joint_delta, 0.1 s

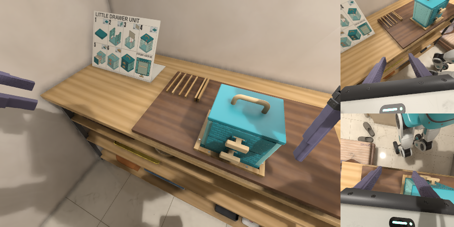R joints 85 79 -60 124 -59 115 -99, 264 -317 212, -25 13 -96, 44 90 0, 100. L joints 114 95 -92 113 -58 73 -35, 419 327 265, 40 -58 -71, -82 -57 0, 74. Torso joints 300. Base. Camera 149 -1 488, 67 -1 -74, -1 -100 0

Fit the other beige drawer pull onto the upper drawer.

R594539411497501503457500 L564502436502494502501500 T503 B500500500
